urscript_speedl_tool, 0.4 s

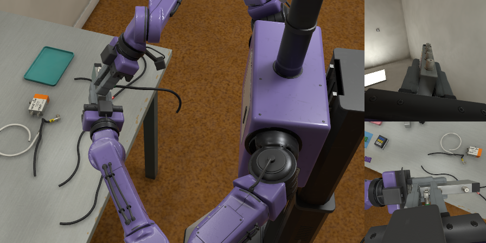R -165 892 825, -55 82 -15, -28 -1 96, 20. L -179 939 856, -20 0 98, -95 -26 -19, 24. Camera 2049, 3 78 63, 100 -4 0

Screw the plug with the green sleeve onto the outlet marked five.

speedl(in_tool([-0.004, -0.005, 0.000, 0.65, -0.01, -1.79]), a=5) # right
rq_move(186) # right
speedl(in_tool([0.000, 0.000, 0.000, 0.00, 0.00, 0.00]), a=5) # left
rq_move(254) # left
